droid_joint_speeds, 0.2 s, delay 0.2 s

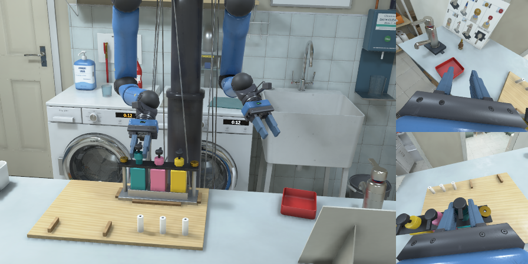R joints -28 -14 115 -30 -52 -143, 500 -87 170, 83 1 -55, 0 -100 -1, 30. L joints 8 -27 136 -24 -59 -153, 412 337 232, 69 44 -57, 53 -85 -1, 39. Torso joints 827. Base. Camera 1687 179 698, -93 -6 -35, -8 100 3

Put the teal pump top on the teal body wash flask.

[-0.01, -0.03, 0.00, -0.02, 0.02, 0.03, 1.00, 0.00, 0.00, 0.00, 0.00, 0.00, 0.00, 0.58, 0.000, 0.000, 0.000, 0.00]
